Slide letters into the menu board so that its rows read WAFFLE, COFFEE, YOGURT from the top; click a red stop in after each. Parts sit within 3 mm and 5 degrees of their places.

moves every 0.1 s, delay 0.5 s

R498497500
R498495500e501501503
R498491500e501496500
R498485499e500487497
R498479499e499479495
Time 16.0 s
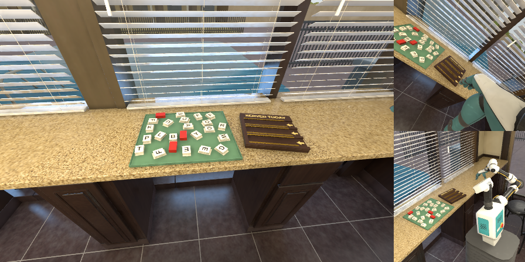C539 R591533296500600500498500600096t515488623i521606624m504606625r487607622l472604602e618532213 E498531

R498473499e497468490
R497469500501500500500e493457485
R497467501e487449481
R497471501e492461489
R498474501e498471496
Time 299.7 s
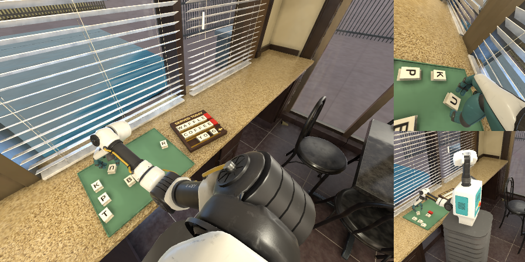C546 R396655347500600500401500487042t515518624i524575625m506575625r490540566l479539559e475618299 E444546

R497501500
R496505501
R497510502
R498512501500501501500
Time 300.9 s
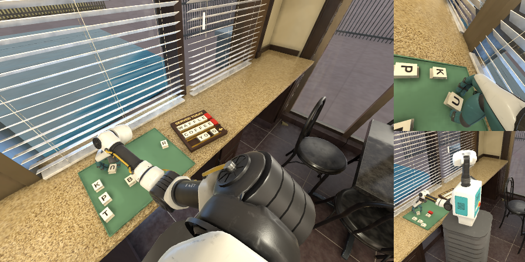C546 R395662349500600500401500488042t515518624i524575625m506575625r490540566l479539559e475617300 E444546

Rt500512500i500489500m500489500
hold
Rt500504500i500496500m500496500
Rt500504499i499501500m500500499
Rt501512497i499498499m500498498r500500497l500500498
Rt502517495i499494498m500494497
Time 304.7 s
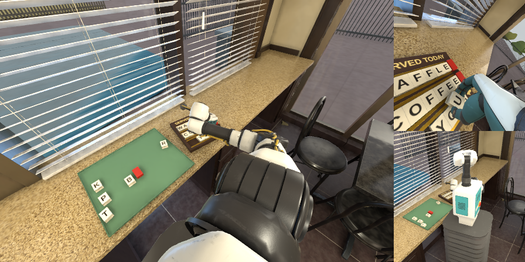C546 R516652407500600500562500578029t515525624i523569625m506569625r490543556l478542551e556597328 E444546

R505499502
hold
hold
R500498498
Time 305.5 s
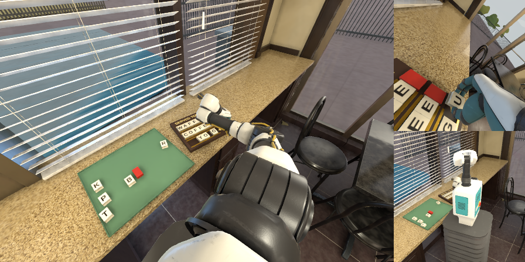C546 R533653415500600500584500554029t514525624i524569625m506569625r490543556l478542551e552597330 E444546

B495501499
B495501499
hold
Rt502516496m500491497
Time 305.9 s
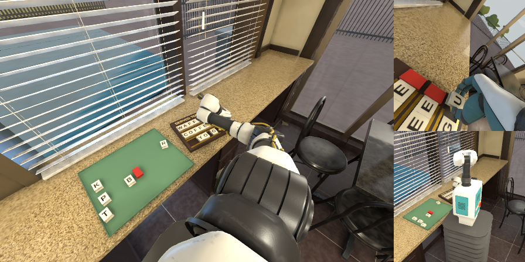C546 R533653415500600500584500554029t514525624i524569625m506569625r490543556l478542551e552596330 E444546

hold
hold
hold
hold
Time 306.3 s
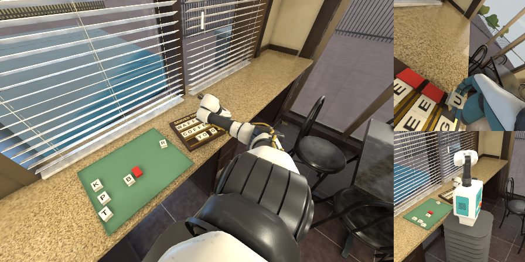C546 R532653415500600500584500554029t514525624i524569625m506569625r490543556l478542551e552596331 E444546

hold
R500500498
R500502497500501499500
R500505497
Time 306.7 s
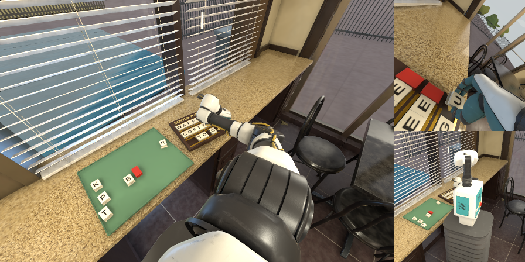C546 R533653415500600500584500554029t515525624i524569625m507569625r490543556l478542551e553596330 E444546

R500507496500501499500
R500506497
R500504498t503516496m499491497
hold
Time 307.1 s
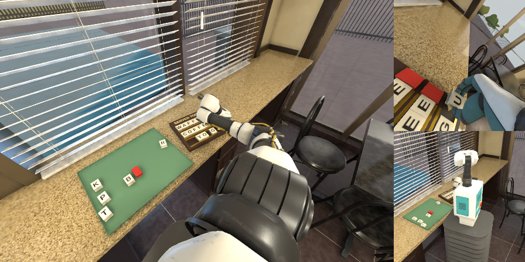C546 R533654415501600500584499554029t515525624i524569625m507569625r490543556l478542551e552597330 E444546

R500500499
hold
hold
hold
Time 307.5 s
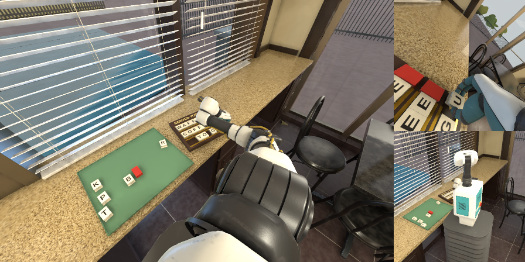C546 R533657414502600500585499553029t515525624i524569625m507569625r490543556l478542551e551599329 E444546

hold
R499498499501499500500
R500499499501498500500
R500500499501497500500
R500502499
R500504498
R500504498
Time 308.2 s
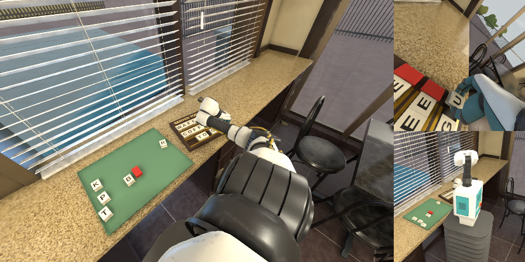C546 R533657414502600500584499553029t516525624i524569625m506568625r490543556l478542551e551600329 E444546

R499503499t500516496m500492497
hold
hold
hold
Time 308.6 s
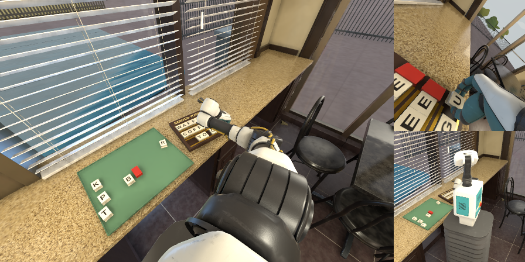C546 R533658415501600501583498556029t516525624i524569625m506568625r490543556l478542551e551600328 E444546

hold
hold
hold
hold
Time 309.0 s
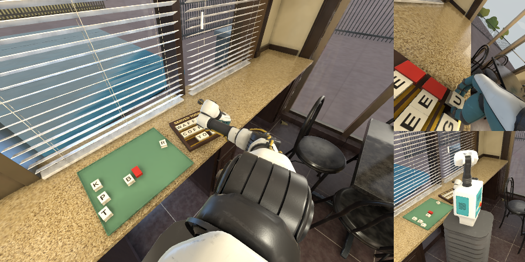C546 R533660414502600501583498556029t515525624i524569625m507569625r490543556l478542551e550601328 E444546

hold
Rt500508498i499496499m500496499
Rt501500500i500499500m500499500
R499498499t500498500i500502500m500502500
Rt500497500i500505500m500504500
Rt500495500i500506500m500506500r500499502l500499501
Rr500496504l501497503
Rt500497500r500499505l500499504
Rr500499503l500499503
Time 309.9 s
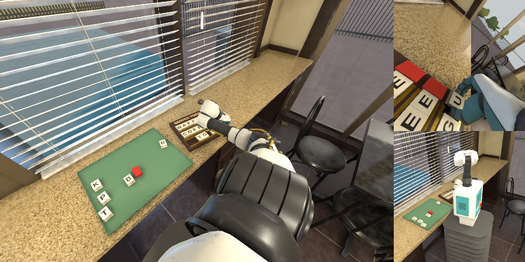C546 R533660414501600501583498556031t516523624i524569625m507569625r490543556l478542551e550601328 E444546

Rr500501504l500501504
R499498498
R496497496r500501503
R492497494r500500502l500500501
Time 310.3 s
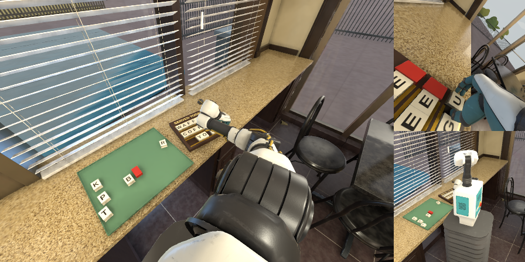C546 R533660415501600501583498556042t515518624i524575625m507575625r490541559l478540553e550601328 E444546

R487498491
R483498488r500499501
R481498487r500499501l501499501
R481498487
